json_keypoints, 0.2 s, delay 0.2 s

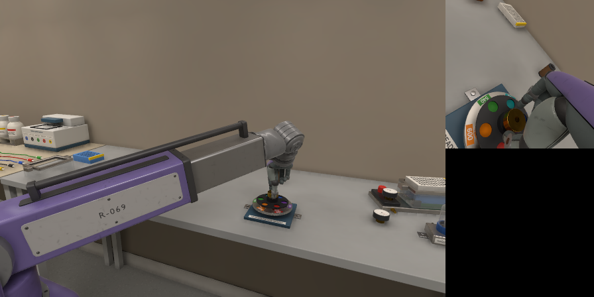R 655 -335 72, 0 -1 -100, 94 35 -1, 21, tips 15 20 122, 15 75 123, 6 36 85, -9 31 78, -18 32 70. Base. Camera -132 -501 431, 88 38 -27, 40 -92 0
{"arm": {"points": [655.1, -334.3, 191.9, 635.5, -342.5, 72.0, 673.6, -328.5, 71.7], "thumb": [15.2, 20.0, 121.7], "index": [15.4, 75.5, 123.0], "middle": [5.9, 35.7, 85.2], "ring": [-8.7, 31.2, 78.3], "little": [-17.6, 32.0, 69.7]}, "base": [0.0, 0.0, 0.000]}

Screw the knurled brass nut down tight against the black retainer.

{"arm": {"points": [654.1, -336.5, 192.0, 637.2, -347.5, 72.0, 671.4, -325.7, 72.0], "thumb": [15.5, 20.0, 121.7], "index": [15.0, 75.7, 123.0], "middle": [6.0, 36.2, 86.2], "ring": [-8.6, 31.2, 76.9], "little": [-17.4, 32.4, 70.6]}, "base": [-0.1, 0.1, 0.000]}
